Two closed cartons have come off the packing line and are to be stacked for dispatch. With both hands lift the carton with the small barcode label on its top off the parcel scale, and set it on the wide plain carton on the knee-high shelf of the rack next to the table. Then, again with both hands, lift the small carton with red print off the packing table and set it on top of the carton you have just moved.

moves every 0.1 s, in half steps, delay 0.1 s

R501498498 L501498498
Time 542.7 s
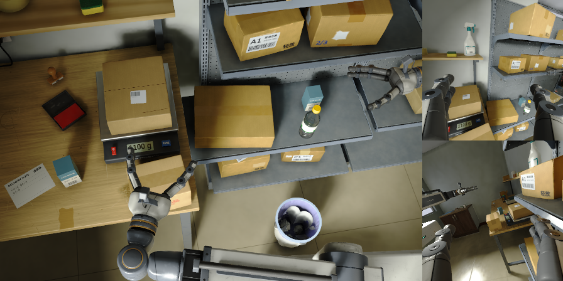C564 R616772425402508481484526595126t500425646i512574647m488574647e673764412 L479748357518507598598499482126t500575645i512426647m488426647e492744294

R493496496500502500500 L496498507500498500500
R478492495500504500500 L489496522498496499500
R457486493500510500500 L479496545497492497500
R438482491499514502500 L468494564495486496500
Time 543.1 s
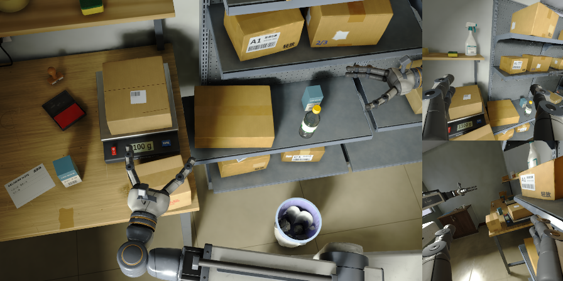C564 R613771424402508483485526595126t500425646i512574647m488574647e671763410 L477748360517507598599498483126t500575645i512426647m488426647e492743295

R420480487499518502500 L459494582494482495500
R408476487497520500500 L453494596491480495500
R402474484497522500500 L448494602491478495500
R401474486497522500500 L448492602491476495500
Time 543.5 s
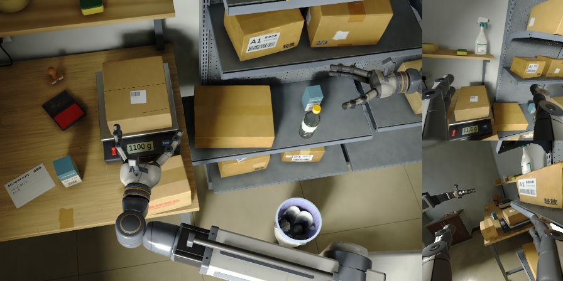C564 R596767423400507495497528596126t500425646i512574647m488574647e659760402 L469748377506512599600495495126t500575645i512426647m488426647e489741307

R403474486499522502500 L448492602492476494500
R404474488499522502500 L448494602492478494500
R404474488499522502500 L445494602492478494500
R402474487497522500500 L445494602491478495500
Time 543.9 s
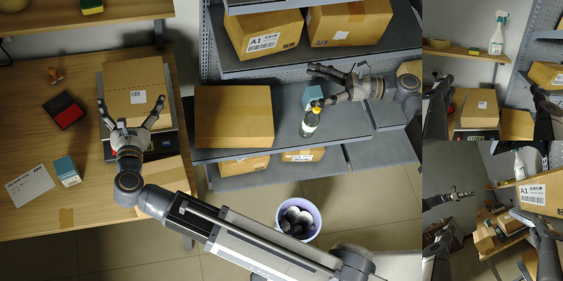C564 R574762421401507512513529595126t500425646i512574647m488574647e639756389 L456747400490519598599490512126t500575645i512426647m488426647e484737329

R402474487497520500500 L445492602491478495500
R404474488499520502500 L445494602492478494500
R405474490499522502500 L445494602492476494500
R405476490499522502500 L445494602492476494500
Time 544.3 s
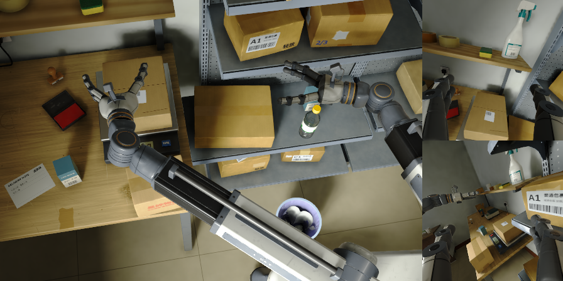C564 R557758419403507523524530592126t500425646i512574647m488574647e627753382 L446747418479525595596487524126t500575645i512426647m488426647e480734344

R404476491499522502500 L443494601491478495500
R404474494499522502500 L442494600491478495500
R410474493497520500500 L446494595491480495500
R417476494497518500500 L450494586492480494500
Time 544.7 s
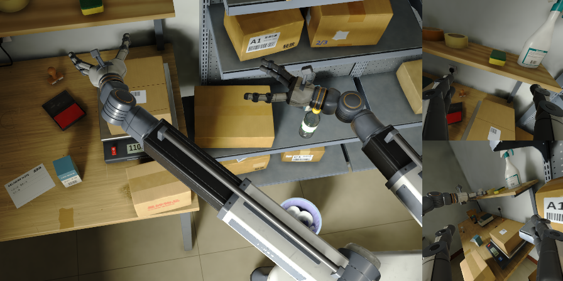C564 R537754418408506538538531587126t500425646i512574647m488574647e609749375 L434747438467531589591486539126t500575645i512426647m488426647e474730365

R433480497499516502500 L460496571494484495500
R450484498500512500500 L471496551497488497500
R473490498500506500500 L483496530498492499500
hold
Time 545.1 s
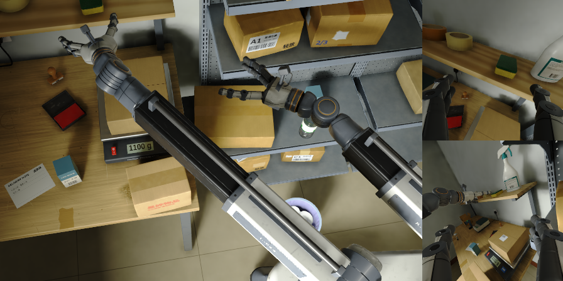C564 R524750418412507546546532583126t500425646i512574647m488574647e595746370 L426747452459536584586485548126t500575645i512426647m488426647e469727382

hold
hold
hold
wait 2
R503496497 L503494497
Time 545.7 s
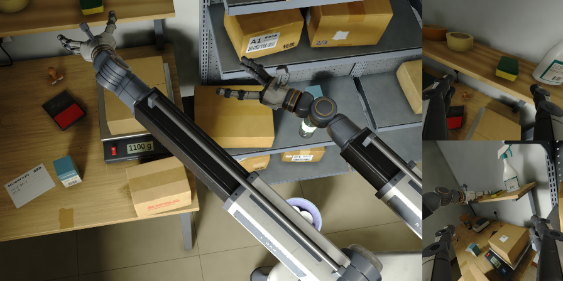C564 R524750419412507547546532583126t500425646i512574647m488574647e593746370 L426747453458536584586485549126t500575645i512426647m488426647e469727384

R505494497 L504492495
hold
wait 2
R503498497 L504496498
R503500497 L504498498
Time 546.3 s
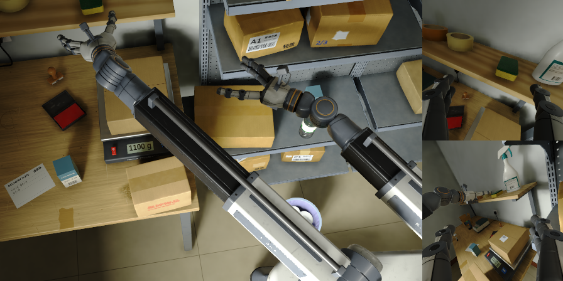C564 R524750418412507546546532583126t500425646i512574647m488574647e593746370 L426747452458536584586485549126t500575645i512426647m488426647e469726384

R503508497e498512499 L504506498e500510500
R501518498e498522499 L503516500e499520502
R501528498e498532499 L501528498e499530502
R503534500e500538500 L501534498e500536500
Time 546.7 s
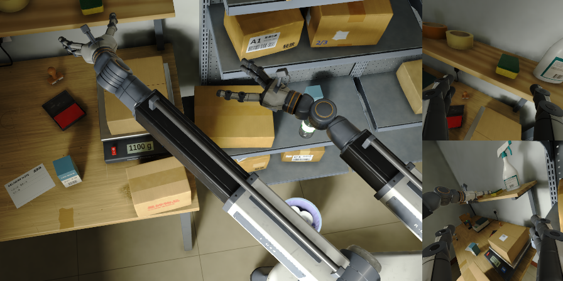C564 R524753418412507547546532583126t500425646i512574647m488574647e593748370 L426749452458536584586485549126t500575645i512426647m488426647e469728384

R504544498e501546498 L503542497e500546500
R504548498e501550498 L504546498e500548500
R503538497e498542499 L504538498e500540500
R503534497e498538499 L503534497e500538500
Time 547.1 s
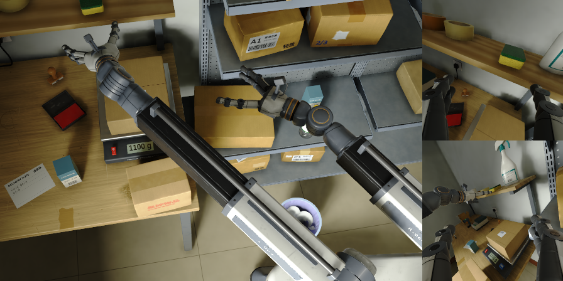C564 R524762418412507546546532583126t500425646i512574647m488574647e593756370 L426759452458536584586485549126t500575645i512426647m488426647e469737384

R501532498e498536499 L501530498e500536500
R503538500e500544500 L501536498e499542502
R503542500e500546500 L503540500e500544500
R504544498e501548498 L503544497e500546500
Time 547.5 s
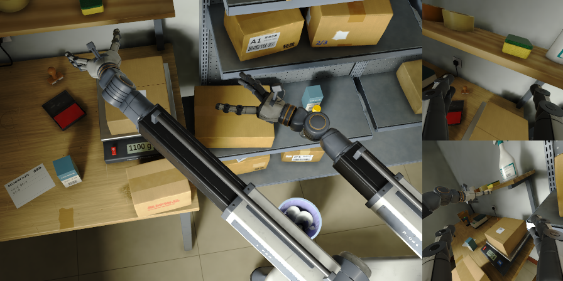C564 R524771418412507547546532583126t500425646i512574647m488574647e593767370 L426768452458536584586485549126t500575645i512426647m488426647e469747384

R503538497e498540499 L503536497e501540498
R503534497e498538499 L503534497e500538500
R501534498e498540499 L503534500e500538500
R501540498e500544500 L503540500e500544500
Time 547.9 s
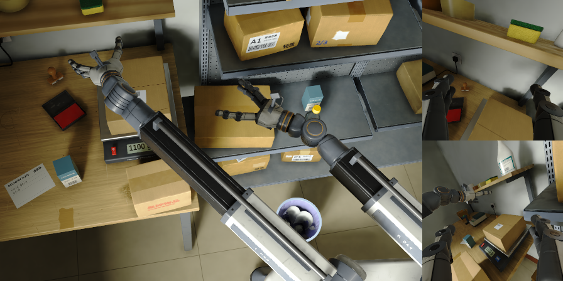C564 R524778418412507547546532583126t500425646i512574647m488574647e593773370 L426775452458536584586485549126t500575645i512426647m488426647e469753384

R501546498e500548500 L501544498e500548500
R504544498e501546498 L503542497e501546498
R504540498e501544498 L503538497e500542500
R504536498e500542500 L504536498e500540500
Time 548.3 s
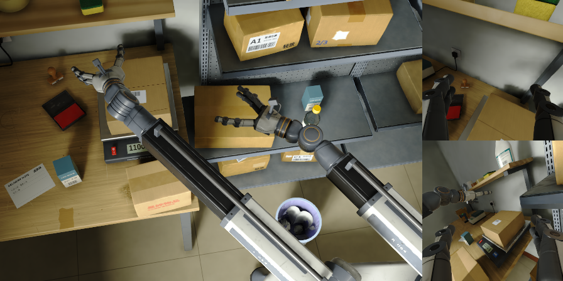C564 R524788418412507546546532583126t500425646i512574647m488574647e593782370 L426784452458536584586485549126t500575645i512426647m488426647e469763384

R501540498e498544499 L501538498e500542500
R501542498e498546499 L501542498e499546502
R501544498e498546499 L501542498e500546500
R501542498e500546500 L504542498e500544500
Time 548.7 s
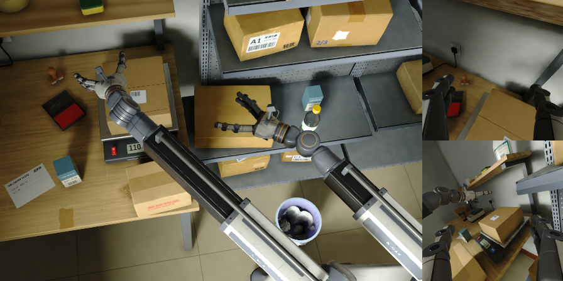C564 R524796418412507546546532583126t500425646i512574647m488574647e593791370 L426793452458536584586485549126t500575645i512426647m488426647e469771384

R501534498e500538500 L504534498e500538500
R503532500e500536500 L501532498e500536500
R504536498e501540498 L501534498e499540502
R504540498e501544498 L501538498e500542500
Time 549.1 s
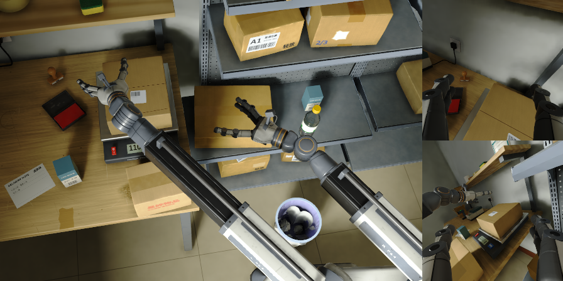C564 R524804418412507546546532583126t500425646i512574647m488574647e593799370 L426801452458536584586485549126t500575645i512426647m488426647e469779384

R503542497e500546497 L504540498e500544500
R501538498e498542499 L503536497e500540500
R501536498e498540499 L501536498e500538500
R501530498e500536500 L501530498e499534502
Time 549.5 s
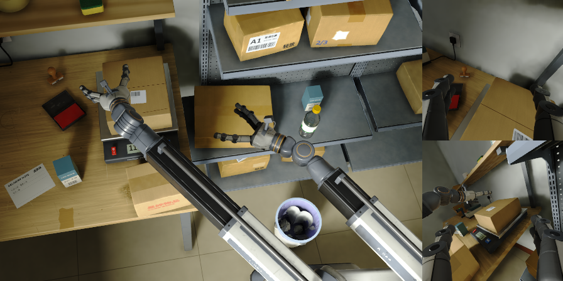C564 R524813418412507547546532583126t500425646i512574647m488574647e593807370 L426809452458536584586485549126t500575645i512426647m488426647e469788384

R501524498e500532500 L503526500e499530502
R501514498e500522500 L503514500e498518499
R504506498
hold
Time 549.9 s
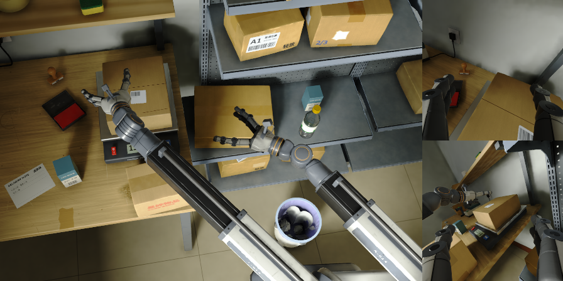C564 R524818418412507546546532583126t500425646i512574647m488574647e593813370 L426814452459536584586485549126t500575645i512426647m488426647e469794384

L503496497
R501500498
hold
R501498498
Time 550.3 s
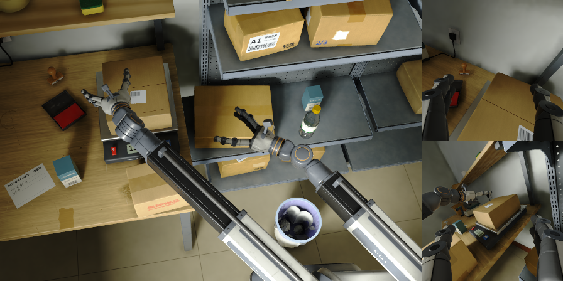C564 R524818418412507546546532583126t500425646i512574647m488574647e594814370 L426814452458536584586485549126t500575645i512426647m488426647e469794384

L503500500
L502506501499502502500
L503518505499504502500
L508530512
L516536515500504500500
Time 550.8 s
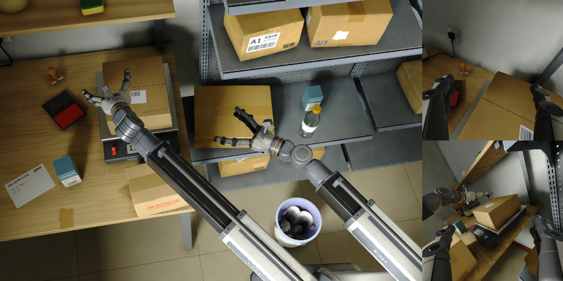C564 R524818418412507546546532583126t500425646i512574647m488574647e593814370 L426816453459536584586486548126t500575645i512426647m488426647e468796384

L520532516498502499500
L521524512498502499500
L526514509
L533504507500500500500
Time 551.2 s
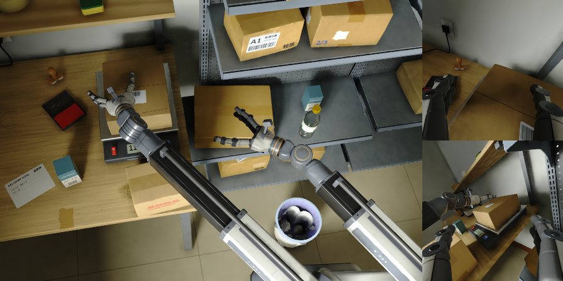C564 R524818418412507546546532583126t500425646i512574647m488574647e593814370 L429823456461537584587485547126t500575645i512426647m488426647e470801387

L544498510500498500500
L550496515500496500500
L552498522500494500500m500502501
L549498525500492500500m500503501
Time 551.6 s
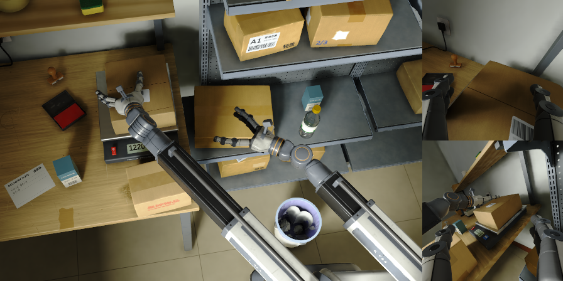C564 R524818418412507546546532583126t500425646i512574647m488574647e593814370 L436824458460537584587486548126t500575645i512426647m488424646e477802388

L548496526501492498500
L547496525501492498500m500504502
L547498525501494498500m500504502
L541498523500494500500
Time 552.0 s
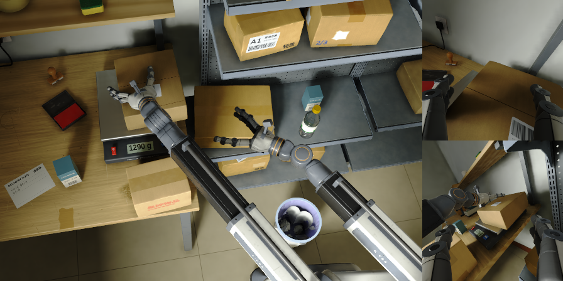C564 R524818418412507546546532583126t500425646i512574647m488574647e594814370 L445824463456538582584486552126t500575645i512426647m488424645e487802393

L532498518m500505502
L520496511501496498500m500505502
hold
hold
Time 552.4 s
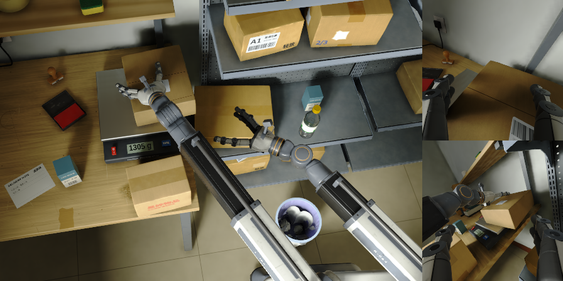C564 R524818418412507546546532583126t500425646i512574647m488574647e594814370 L451824466454538580583486554126t500575645i512426647m488425646e493802396

L503498500m500504502
Lm500504502
L503498500
hold
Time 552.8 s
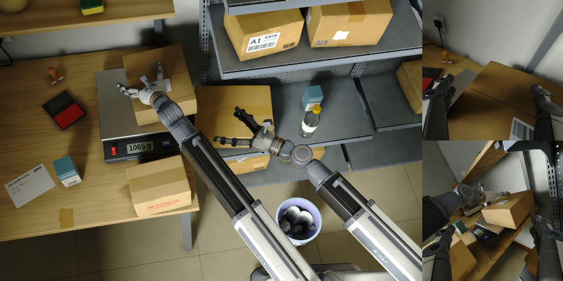C564 R524818418412507546546532583126t500425646i512574647m488574647e593814370 L451824466454538580582486555126t500575645i512426647m488426647e493802397

hold
hold
R497498503 L497494497501502498500m500502501
R492500509 L491488492500506497500
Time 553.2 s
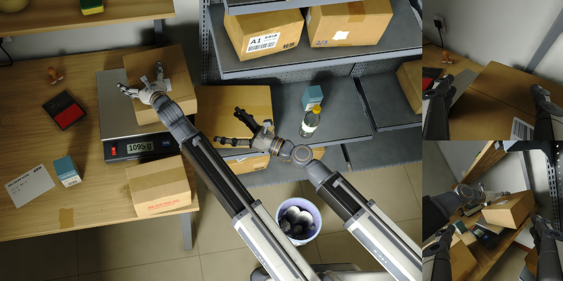C564 R524818418412507546546532583126t500425646i512574647m488574647e593814370 L451824466454538580582486555126t500575645i512426647m488427647e493802397

R483502517500500497500 L484482482497514495500m500501500
R477504525498500496500 L482476472495520491500m500499499
R468506533497498495500 L486474460493526486500m500497499
R464508538495498493500 L492476452491530485500m500497499
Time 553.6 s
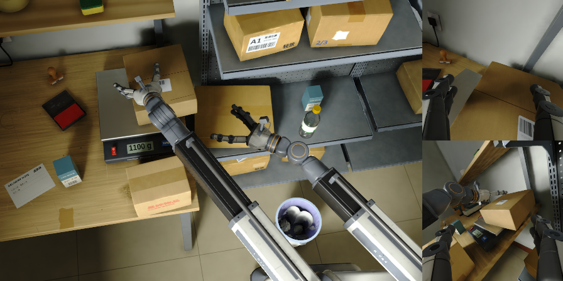C564 R520819422412509546547532582126t500425646i512574647m488574647e589814375 L448822463464542583587483546126t500575646i512426647m488429648e484796391

R463510542496498492500 L499482448491532485500
R462510544498498493500 L503488446491534485500
R460510542498498493500 L509492445491534485500
R459510541495498493500 L514498445490534487500
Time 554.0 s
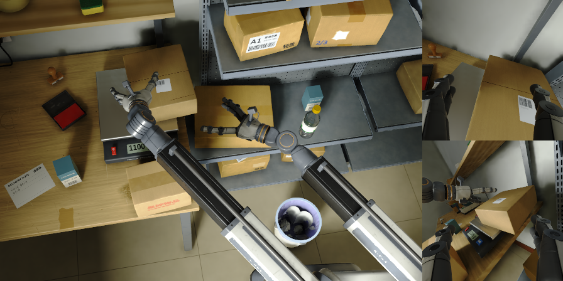C564 R513822430412514545547532582126t500425646i512574647m488574647e583813383 L448819454484549586592477530126t500575646i512426647m488426647e475792384

R457510537495498493500 L520508447489534488500
R454512534496498492500 L522516451489534488500
R452514528498498493500 L524526458489532491500
R452516520498498493500 L531530466489530494500
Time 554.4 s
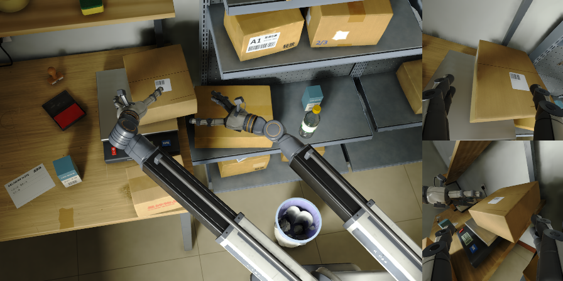C564 R504825438412520543547532582126t500425646i512574647m488574647e574813392 L452821444508555583595470510126t500575646i512426647m488426647e465790376

R458516510497498495500 L533528478491526498500
R463514501 L533522491492520501500
R469508493498500499500 L533512501
R472502490 L533504504497504500500
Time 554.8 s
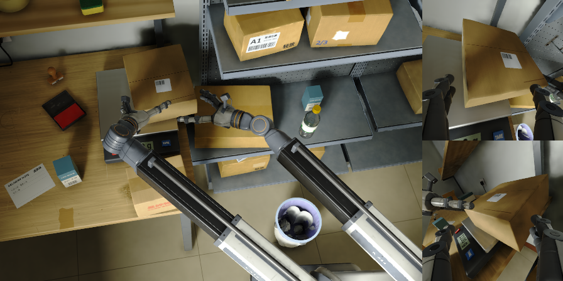C564 R495828441412524541547532582126t500425646i512574647m488574647e565814396 L458827439524560577595468495126t500575646i512426647m488426647e462793376

R475496490 L530498504
R476496491 L526496503
R486496483 L519496495
R493498474500498500500i500496502m500495502 L514496483i500505502m500506502
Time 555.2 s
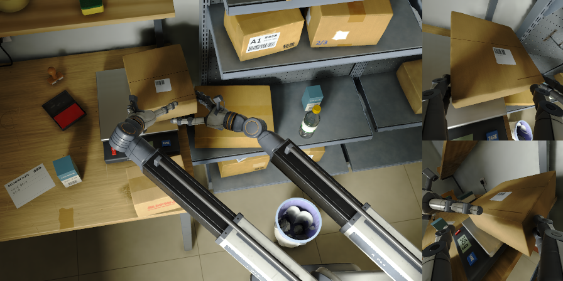C564 R490829440413524542548532582126t500425646i512578645m488578645e560814395 L463828439525561575595469494126t500575646i512422645m488421645e466793377

R496498461i500493503m500492504 L511496468i500507503m500508503
R498496452i500491503m500490504 L511496458i500509504m500510504
R500496446i500490504m500488505 L511494452i500510504m500511504
R500496446i500489504m500487505 L512494453i500511504m500512504
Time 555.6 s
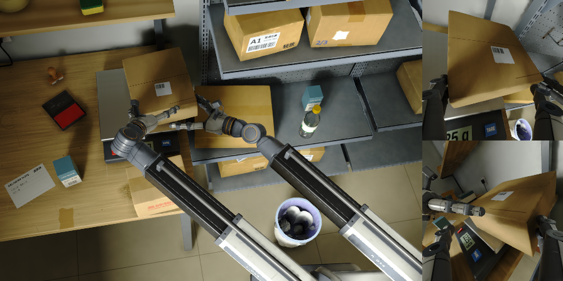C564 R490829435413525543549531582126t500425645i512580644m488581644e560814390 L464829434524561575595469494126t500575645i512420644m488420644e468794372

R499496445499496502500i500488505m500486505 L512496453i500512505m500513505
R499496445i500487505m500485506 L512496453m500513505
R497496446m500484506 L512496453i500512505m500513505
R497496446i500486505m500484506 L514496455i500513505m500514505
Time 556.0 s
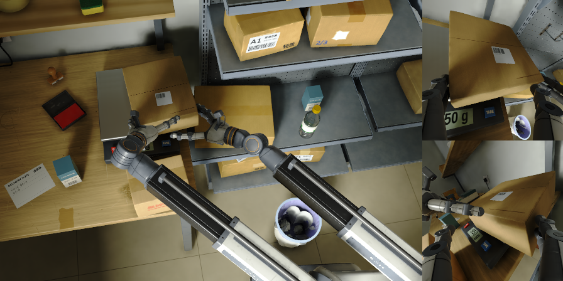C564 R491829426413525543549531582126t500425645i512578645m488579644e562814381 L465829425524561576595469495126t500575645i512422645m488422645e469794363

R497496446499494502500i500486505m500483506 L513496456501500498500i500514505m500515506
R496496448i500485506m500482507 L514496457
R496496458m500482507 L514496467i500515505m500516506
R495496468i500485505m500481506 L512494479m500517506
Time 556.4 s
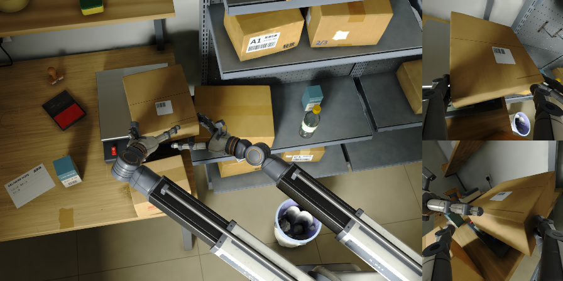C564 R492829417413525543549531582126t500425646i512577645m488578645e564814374 L465829416523561576595469495126t500575646i512423646m488423645e471794355

R500496482i500485505m500481506 L503494490i500516505
R506496489i500485505m500481506 L495496493m500517505
R515496497m500482505 L487496494i500515505m500517505
R521494499 L482494493m500515504
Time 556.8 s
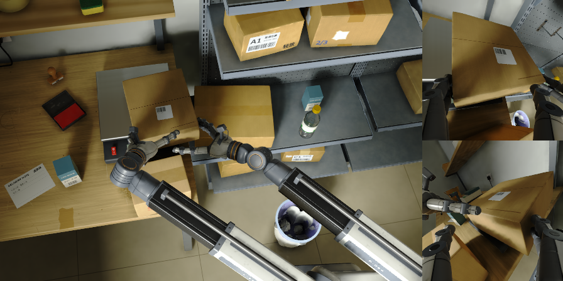C564 R493829414413525542549531582126t500425646i512572647m488573647e565814371 L464829413523561576595469496126t500575646i512427647m488426647e470794352

R524494502i500492502m500488503 L481494495
R523494503i500497501m500494502 L481494495i500505501m500507502
Ri500507498m500499500 L488496495i500501500m500502501
Ri500511496m500511497 Li500491497m500494499
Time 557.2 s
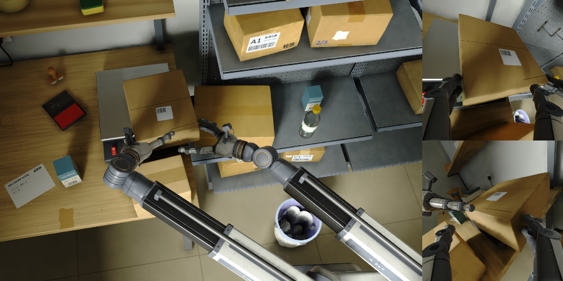C564 R498829415412525541547532582119t500425646i512562651m488559651e569814372 L460828412525560576595468495120t500575646i512438650m488438650e466794352

Ri500511496m500513496 Li500489497m500489497
Rm500512496 Li500490497m500489496
Li500494498
Rm500504499
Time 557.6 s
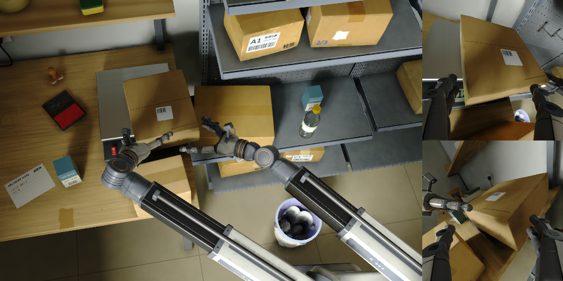C564 R498829415412525541547532582126t500425646i512573647m488570648e570814373 L460828412525560576595468494126t500575646i512429648m488430648e465794352

R503496500 L500496500
R506494508 L495490503m500499500
R509490518497500500500 L487482510500500497500
R512482533 L478474524
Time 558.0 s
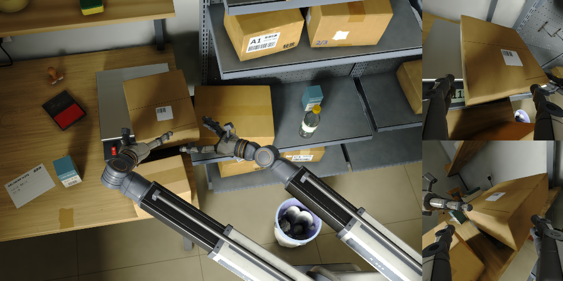C564 R498829416412525541547532583126t500425645i512574647m488574647e570814373 L459828412525560576595468494126t500575645i512426647m488426647e465794352

R510476544496500499500 L471470538500500497500
R503476557496500499500 L471476554501500498500
R492482561496500499500 L477484563
R480496559496500499500 L492502566
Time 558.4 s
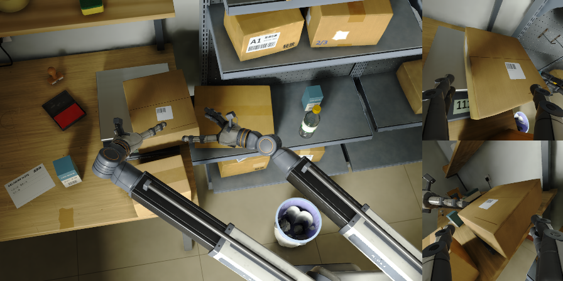C564 R499825425412526540547534581126t500425645i512574647m488574647e569809384 L453823421526560576594466494126t500575645i512426647m488426647e457790362

R472510547497500497500 L505514563503500503500
R466520529500500497500 L519522546502500504500
R464520512 L526520532
R467512499501502498500 L531510515
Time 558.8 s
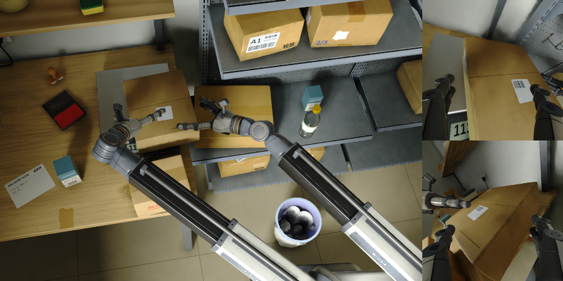C564 R493828434412529539547535581126t500425645i512574647m488574647e563811391 L454827432526560576594467494126t500575645i512426647m488426647e459793371

R471502492 L531502510
R472496490 L532496505
R472494490 L532496505
R472496490 L533496507
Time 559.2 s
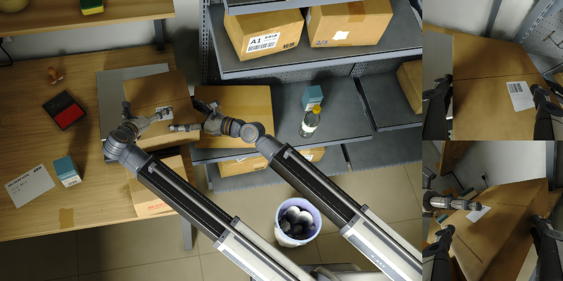C564 R487829434413529540549534580126t500425645i512576646m488577646e557811390 L459828434525560576595468494126t500575645i512422645m488421645e464794372

R473496488i500496502m500495502 L533496507i500507503m500508503
R479496491i500492503m500491503 L526494506501502498500i500511505m500512505
R486494491i500488505m500486505 L519492505i500515506m500516507
R491486492i500484507m500482507 L513484506i500518507m500519508
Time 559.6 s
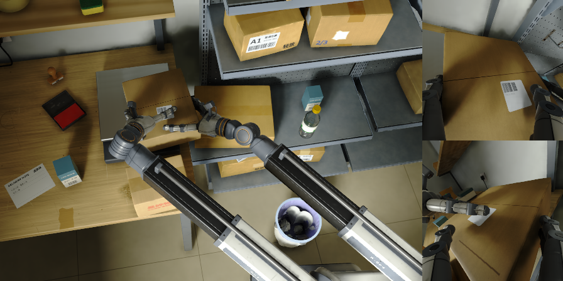C564 R485829433414529542551533580126t500425645i512585642m488586641e555811389 L462828434523560577595469496126t500575645i512415641m488415641e467793371

R494476492i500482508m500480508 L512476505i500520508m500521509
R495464491i500480509m500478509 L512466505i500521508m500522509
R495458491i500478509m500476509 L512460502i500522508m500524509
R495460491i500476509m500474510 L512462502i500523508m500525509
